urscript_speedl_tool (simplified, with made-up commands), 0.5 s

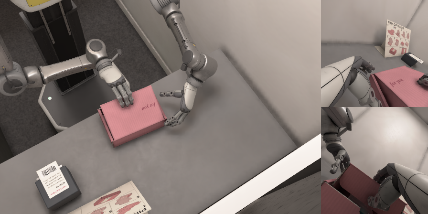R -71 1202 539, 38 66 -65, 34 -75 -57, 35, tips 15 27 133, 25 77 135, 6 78 135, -11 75 132. L 77 1233 520, -77 63 -7, -22 -15 96, 104, tips 9 10 133, 25 -112 135, 6 -112 136, -12 -113 132. Base. Camera 2170, 5 92 39, 100 -5 0

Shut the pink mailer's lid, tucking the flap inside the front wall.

right: speedl(in_tool([0.000, -0.010, 0.003, -0.03, 0.00, 0.01]), a=5)
right: rq_move(168)
right: set_thumb([0.001, -0.010, 0.003])
right: set_index([0.000, 0.002, 0.001])
right: set_middle([0.000, 0.000, 0.000])
right: set_ring([0.000, 0.000, 0.000])
left: speedl(in_tool([0.000, 0.000, 0.000, 0.00, 0.00, 0.00]), a=5)
left: rq_move(0)
left: set_thumb([0.000, 0.000, 0.000])
left: set_index([0.000, 0.000, 0.000])
left: set_middle([0.000, 0.000, 0.000])
left: set_ring([0.000, 0.000, 0.000])
set_base([0.000, 0.000, 0.000])
